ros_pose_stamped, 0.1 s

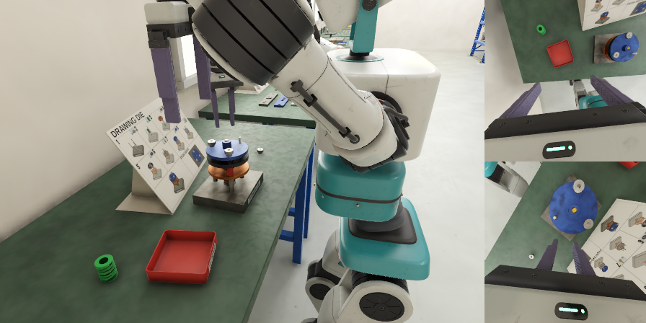R 447 -135 1055, -1 0 -100, 88 47 -1, 38. L 366 238 1236, 0 0 -100, 0 -100 0, 128. Base. Camera 112 724 1394, 28 -84 -47, -96 -29 -5
right_pose: {position: {x: 0.4475, y: -0.1348, z: 1.0550}, orientation: {x: -0.513, y: -0.858, z: 0.003, w: 0.002}}
right_gripper: {position: 0.0383}
left_pose: {position: {x: 0.3663, y: 0.2380, z: 1.2359}, orientation: {x: -1.000, y: -0.002, z: 0.001, w: 0.000}}
left_gripper: {position: 0.1280}
base: {forward: 0.0000, left: 0.0000, turn_left: 0.000}

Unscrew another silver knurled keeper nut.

right_pose: {position: {x: 0.4604, y: -0.0883, z: 1.0552}, orientation: {x: -0.644, y: -0.765, z: 0.000, w: 0.000}}
left_pose: {position: {x: 0.3663, y: 0.2382, z: 1.2357}, orientation: {x: -1.000, y: -0.002, z: 0.001, w: 0.000}}
